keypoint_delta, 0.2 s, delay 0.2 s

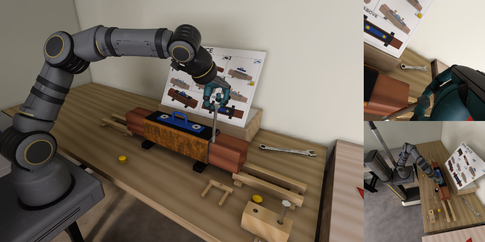R 96 263 543, 0 100 -1, 90 0 44, 6, tips 15 26 90, 15 50 91, 5 38 53. Base. Camera 1348, -1 48 88, 100 2 0

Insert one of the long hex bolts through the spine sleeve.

R500500499505500503495500498t501506497i501493497m500500500 B514526500
